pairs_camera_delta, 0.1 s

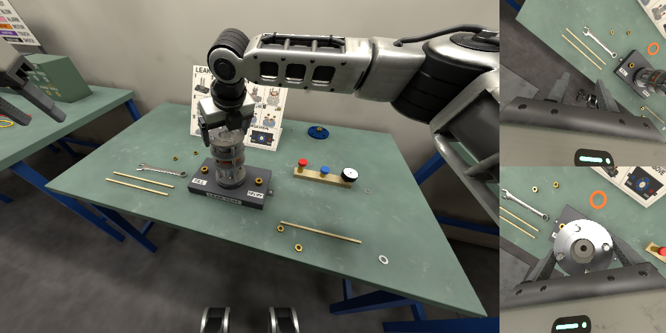R -64 -84 453, -16 44 88, 88 -35 33, 99. L -392 -94 310, -5 48 88, 98 -14 13, 49. Base. Head 0 46. Camera 1278, 0 -70 -72

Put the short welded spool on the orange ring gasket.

R: position x=+0 y=+13 z=+12 grip=-10 | L: position x=+0 y=+0 z=-1 | base forward=+0 left=+0 turn_left=+0.0 | head pan=+0.1 tilt=+0.0
